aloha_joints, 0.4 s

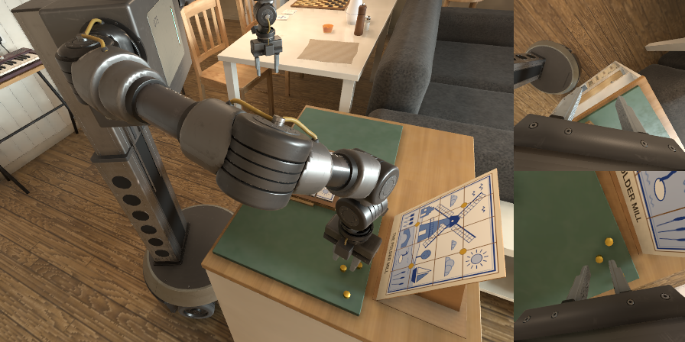R joints 88 42 -124 79 -56 5 80, 547 -410 64, 0 0 -100, 76 -65 0, 34. L joints 107 53 -118 135 -72 -3 94, 379 330 206, 0 0 -100, 97 26 0, 62. Torso joints 759. Base. Camera 380 -764 724, -5 72 -70, 100 1 -7
[1.864, 0.918, -2.062, 2.356, -1.264, -0.055, 1.648, 0.56, 1.540, 0.728, -2.157, 1.381, -0.973, 0.085, 1.390, 0.31, 0.759, 0.000, 0.000, 0.000]

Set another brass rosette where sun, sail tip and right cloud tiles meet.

[1.862, 0.917, -2.062, 2.356, -1.264, -0.056, 1.648, 0.56, 1.536, 0.726, -2.158, 1.382, -0.968, 0.082, 1.386, 0.32, 0.760, 0.000, 0.000, 0.000]
